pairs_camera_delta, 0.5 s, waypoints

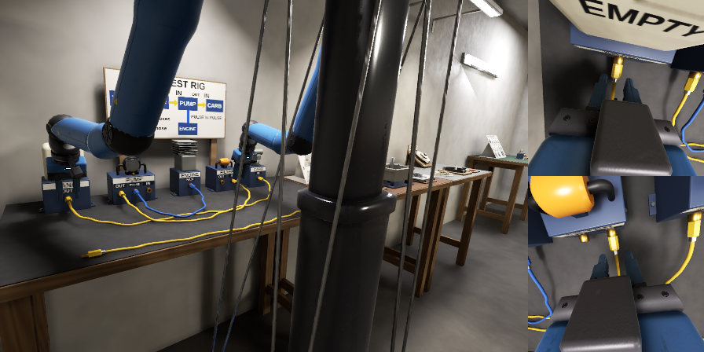R -109 -1 1251, -26 85 46, 80 -8 60, 32. L -610 56 883, -27 85 46, 79 -8 60, 32. Base. Camera 1206, 6 -98 -21

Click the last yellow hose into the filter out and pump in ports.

R: position x=+122 y=-9 z=-30 rotation rx=-1.7 ry=+23.1 rz=+4.7 grip=+4 | L: position x=+63 y=-13 z=-66 rotation rx=+1.3 ry=-17.7 rz=-4.7 grip=+4 | base forward=+0 left=+0 turn_left=+0.0
